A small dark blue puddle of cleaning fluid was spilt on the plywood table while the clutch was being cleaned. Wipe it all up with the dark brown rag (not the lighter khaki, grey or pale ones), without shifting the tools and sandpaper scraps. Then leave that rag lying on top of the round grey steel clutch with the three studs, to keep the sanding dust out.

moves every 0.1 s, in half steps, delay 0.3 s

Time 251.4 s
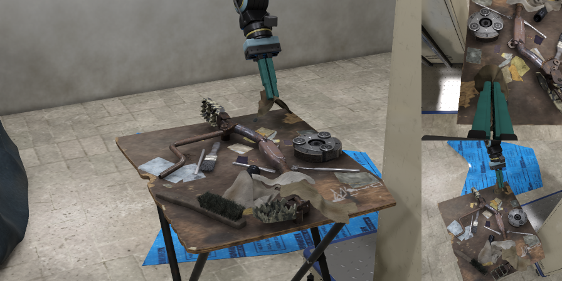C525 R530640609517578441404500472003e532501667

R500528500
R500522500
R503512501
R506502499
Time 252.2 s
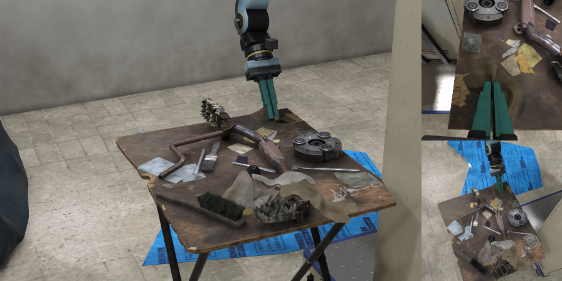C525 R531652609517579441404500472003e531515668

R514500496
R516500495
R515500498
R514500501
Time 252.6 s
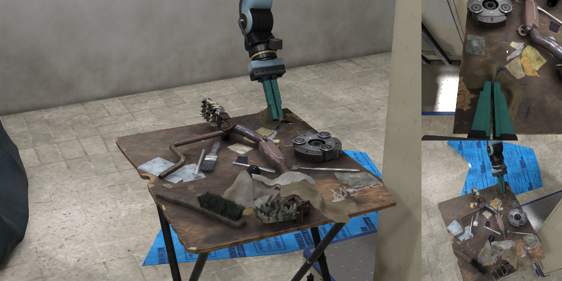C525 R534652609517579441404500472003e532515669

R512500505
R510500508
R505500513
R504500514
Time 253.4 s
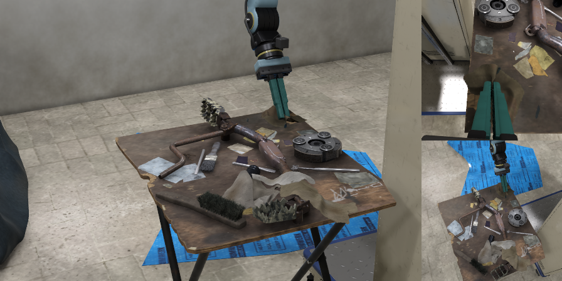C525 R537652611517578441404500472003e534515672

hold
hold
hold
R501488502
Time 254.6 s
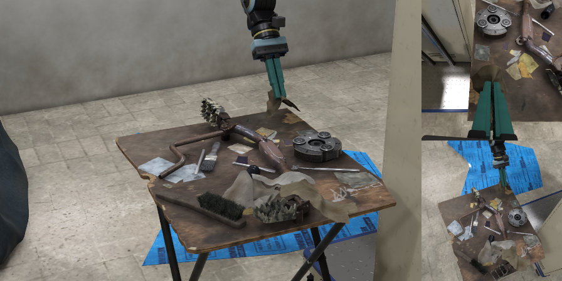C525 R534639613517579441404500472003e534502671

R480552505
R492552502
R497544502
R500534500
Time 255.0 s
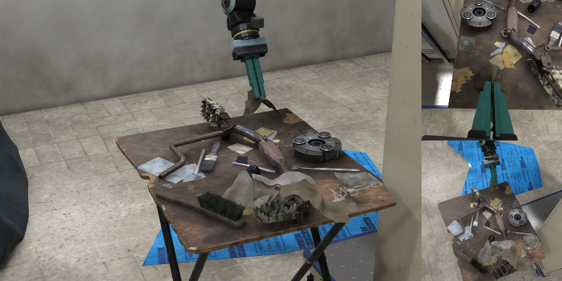C525 R523642615518579441404500472003e531503665

R502524499
R503512501
R506504503
R510500506
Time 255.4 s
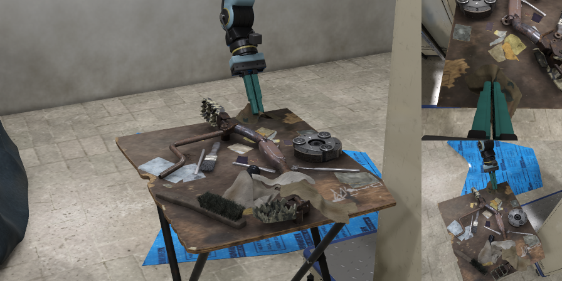C525 R522651615518578441404500472003e530513664

R512500505
R513500506
R515500505
R515500505
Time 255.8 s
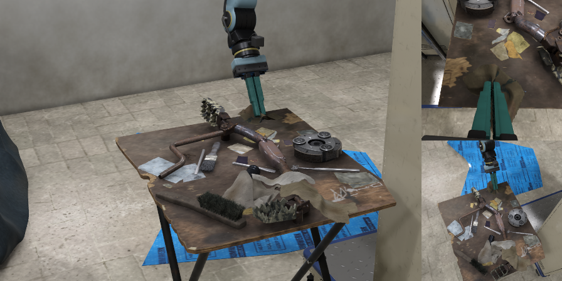C525 R523652615517579441404500472003e530514665

R515500505
R515500505
R515500505
R515500505
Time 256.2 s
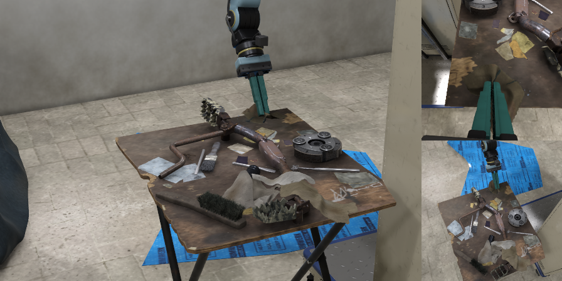C525 R526652616517579441404500472003e531514667

R515500505
R515500505
R513500506
R512500505
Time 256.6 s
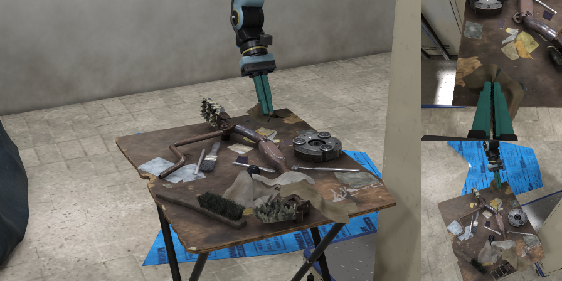C525 R528652618517579441404500472003e532514669

R509500504
hold
hold
hold
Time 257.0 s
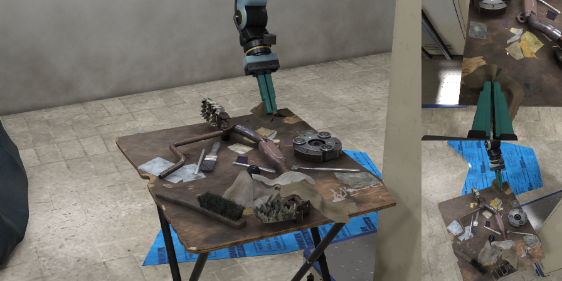C525 R531652619517579441404500472003e533514671

hold
R503490501
R503476501
R502456499
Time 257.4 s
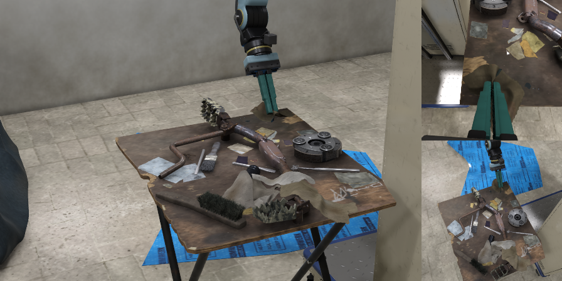C525 R531652619517579441404500472003e533514671

R498440497
R482438492503504501500
R463448485505510501500
R442468476505516501500
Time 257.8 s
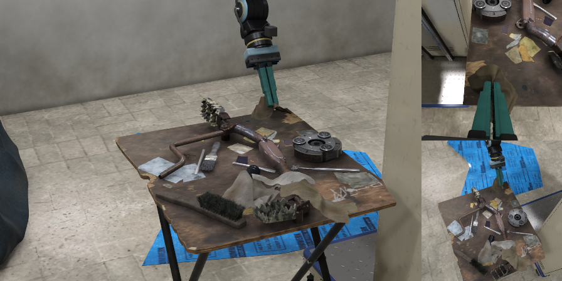C525 R531646619517579441404500472003e534509671

R428490473507520500500
R429510474508520502500
R441524479508516502500
R464540486504510502500
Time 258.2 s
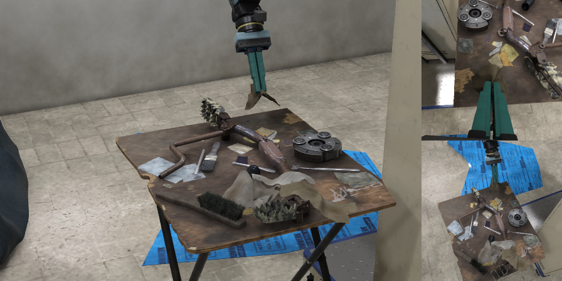C525 R521637615512581443402500481003e533498668

R487550494
R500548500
R500538500500500500500
R500530500
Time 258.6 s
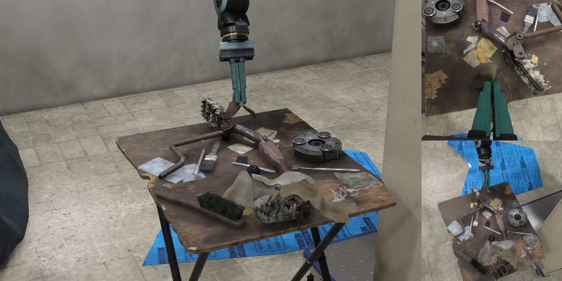C525 R511644611505584445400500491003e529502661

R502522499
R503512501
R505502501
R508502502
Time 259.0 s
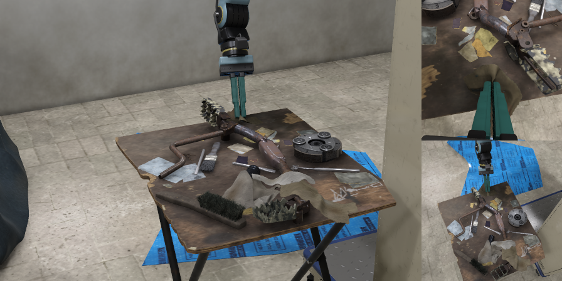C525 R511652611505584445400500490003e528511661

R514502504
R515502503
R514502504
R514502504
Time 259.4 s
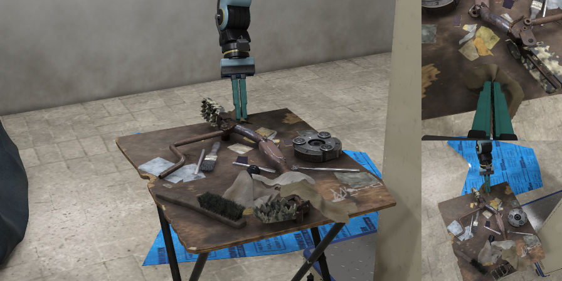C525 R512652611505583445400500491003e528512662

R515502505
R516502504
R516502504
R515502503
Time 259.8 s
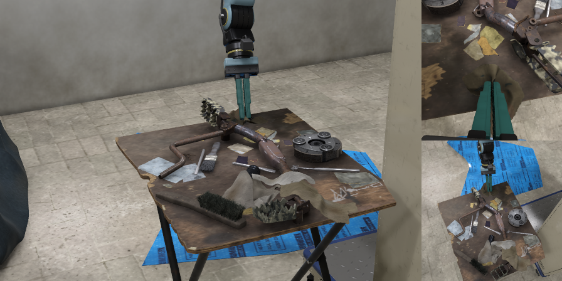C525 R514652612505583445400500491003e529512664

R514502504
R515502505
R515502505
R516502504
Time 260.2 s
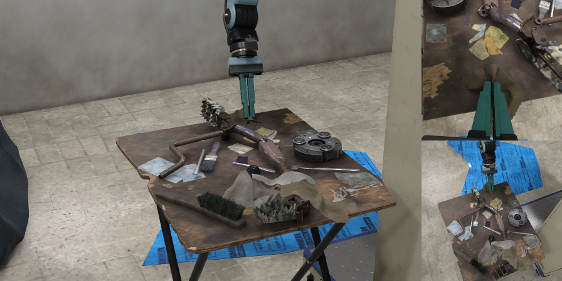C525 R516652613505583445400500491003e531512666

R515502503
R515502503
R514502504
R515502505
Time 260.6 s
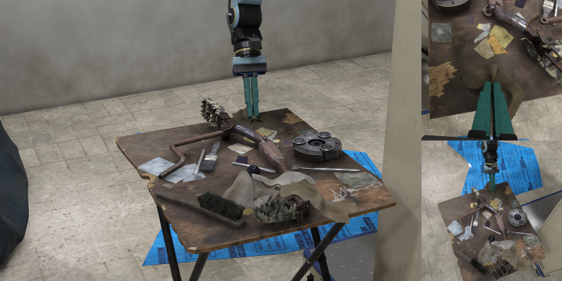C525 R519652614505583445400500491003e532512668

R516502504
R516502504
R514504504
R514504504
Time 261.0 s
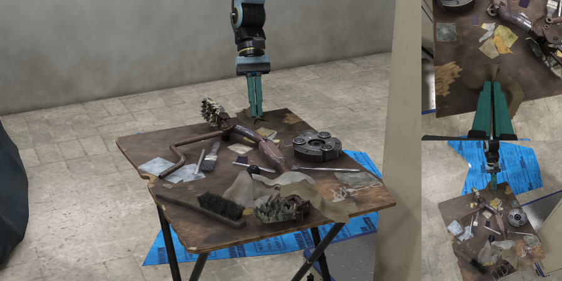C525 R521652614505583445400500491003e533512670

R516504504
R516504504
R515504503
R515504503
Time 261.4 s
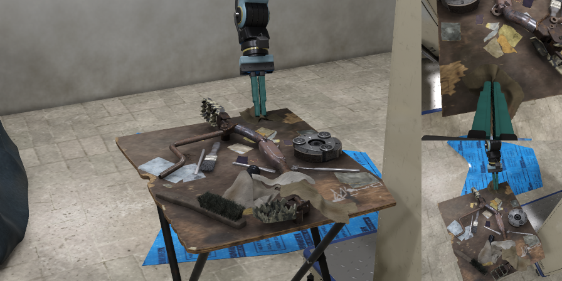C525 R524652615505583445400500491003e534512672

R516504504
R516504504
R515504503
R513504502
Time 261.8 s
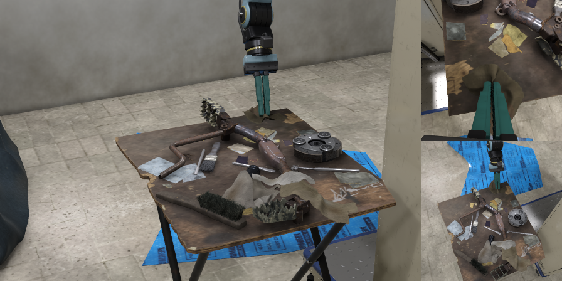C525 R526652616505583445400499491003e535513674

R511504503
R508504502
hold
hold
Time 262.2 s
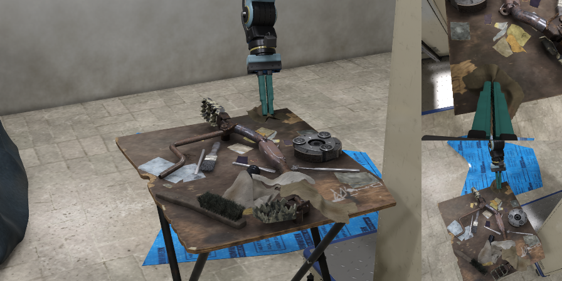C525 R528652616505583445400499491003e537513676

hold
hold
R506504499
R507504496
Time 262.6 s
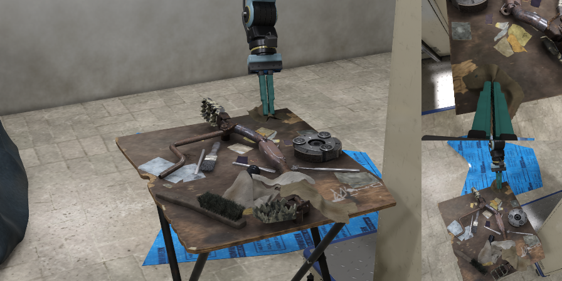C525 R528652617505583445400500491003e537513676

R508504493
R508504490
R509504488
R509504488
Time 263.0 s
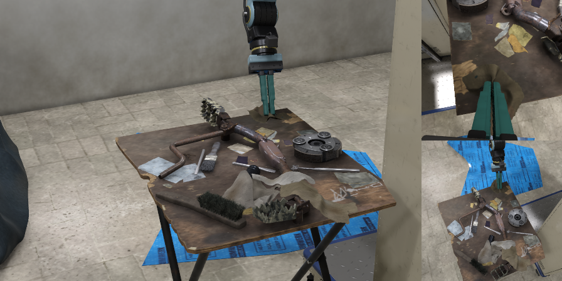C525 R529652616505583445400500491003e537513676

R509504488
R508504486
R508504486
R506504487
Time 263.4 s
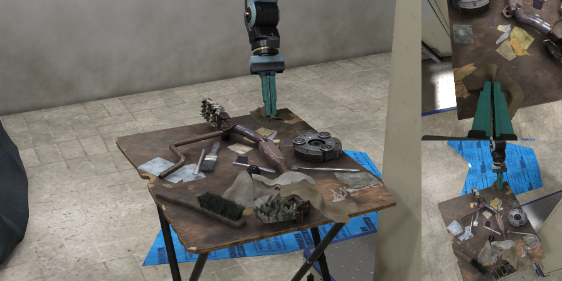C525 R530652615505584445400500491003e537513676

R507504489
R506504487
R506504487
R508504486
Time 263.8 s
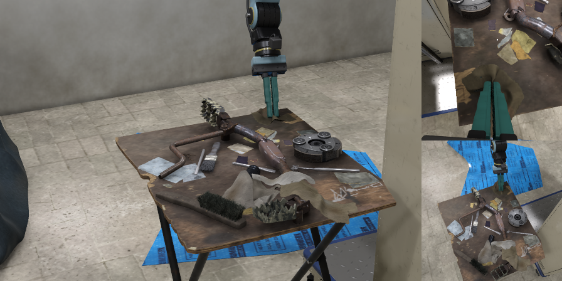C525 R531652613505584445400500491003e537514676

R509504488
R509504488
hold
R505502492
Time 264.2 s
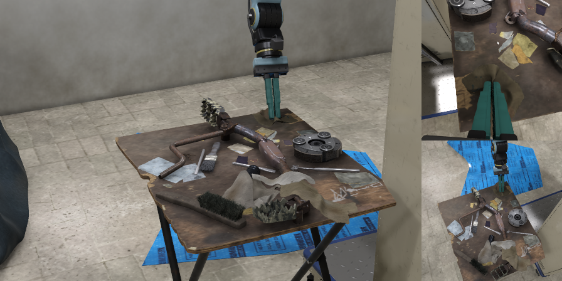C525 R532652610505584445400500491003e537514677

R505492492
R504478495
R502452499
R501432497
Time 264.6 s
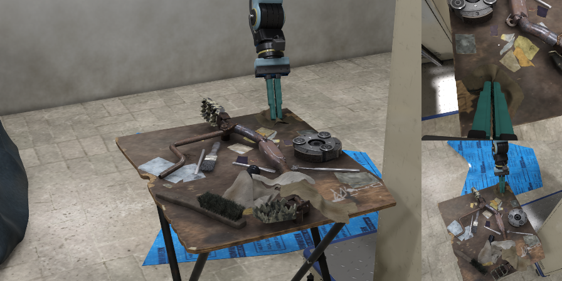C525 R532652609505584445400500491003e537515677

R503428485502504499500
R504434472502510499500
R503452459504522500500
R504466449506532499500
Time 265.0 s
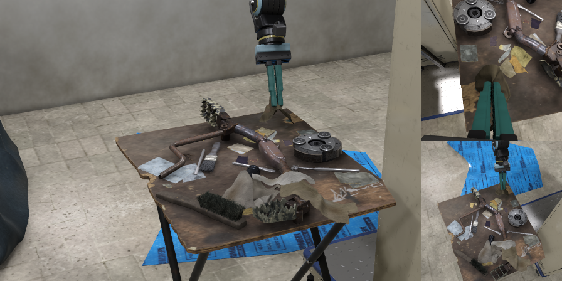C525 R533641608505584446400500491003e538506677

R506476439506536499500e547566560
R506480436506538499500e544590551
R506482439504534500500e532590535
R504484444505530501500
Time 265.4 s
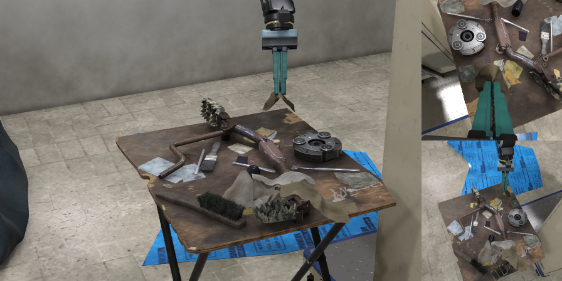C525 R534632599496586449400501509003e543503683

R503490461505522501500
R502494476503514501500
R501496490500508500500
hold
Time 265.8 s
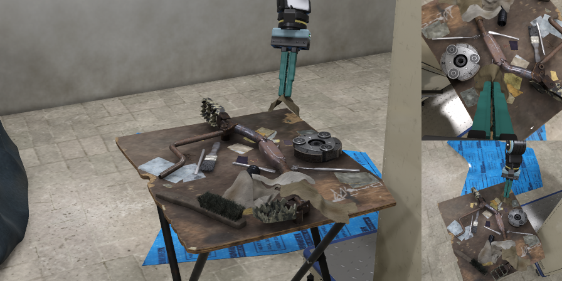C525 R535628586485588455405500532003e550521690

hold
hold
hold
hold
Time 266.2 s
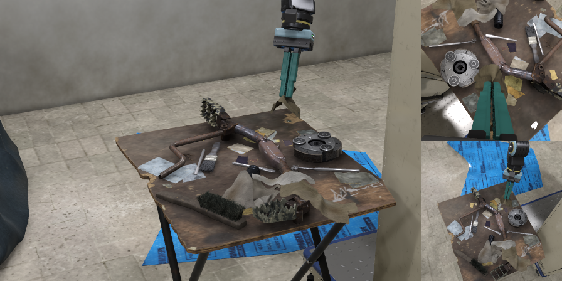C525 R535628584483588456407500537003e550526690

hold
hold
hold
hold
